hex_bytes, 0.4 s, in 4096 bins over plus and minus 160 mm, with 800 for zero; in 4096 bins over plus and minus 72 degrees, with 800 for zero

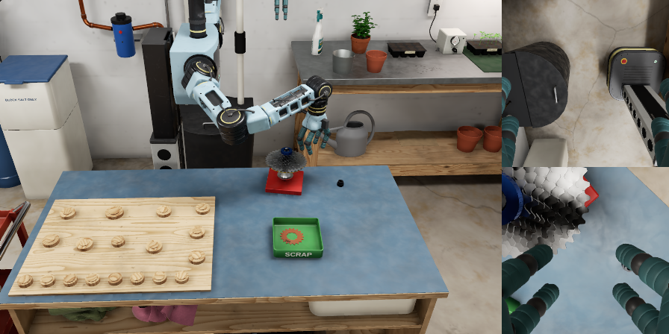R 218 863 1372, -1 100 1, 77 0 64, 48, tips 19 -33 131, 19 32 131, -19 31 131, -19 -31 131. L 137 633 2153, 0 100 0, -1 0 -100, 112, tips 19 66 131, 19 -66 131, -19 -66 131, -19 66 131. Base. Camera 1031, 0 57 82, 100 0 0

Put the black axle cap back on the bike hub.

684AE9A67807807CA48B9800800800800800800800800800800800800800800800800800800000800800800800800800800800800800800800800800800
